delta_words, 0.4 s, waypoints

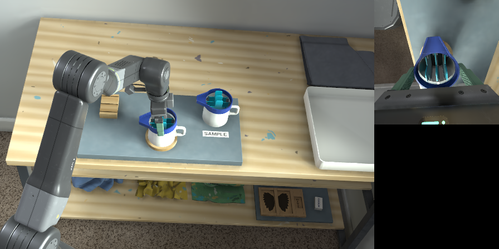R 32 1381 1086, 11 99 0, -2 0 100, 96. Base. Camera 1512, 7 79 61, 100 -9 0

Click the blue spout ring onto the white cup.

R right 4 down 8 tipleft 6 close 10 B500500500
